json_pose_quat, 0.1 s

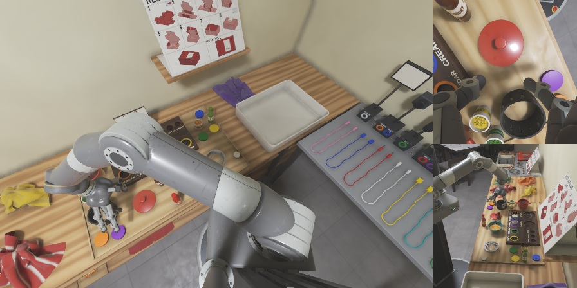R 182 597 102, 1 -21 -98, -100 -2 -1, 67, tips 0 -46 176, 30 124 157, 0 44 178, -30 124 157. Base. Camera 7 160 922, 51 2 -86, 4 -100 0
{"arm": {"position": [0.182, 0.597, 0.102], "rotation": [0.069, 0.711, -0.695, 0.078], "gripper": 0.067, "thumb": [0.000, -0.046, 0.176], "index": [0.030, 0.124, 0.157], "middle": [0.000, 0.044, 0.178], "ring": [-0.030, 0.124, 0.157]}, "base": [0.000, 0.000, 0.000]}

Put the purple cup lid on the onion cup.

{"arm": {"position": [0.130, 0.602, 0.096], "rotation": [0.043, 0.683, -0.728, 0.043], "gripper": 0.068, "thumb": [0.000, -0.047, 0.176], "middle": [0.000, 0.045, 0.178]}}
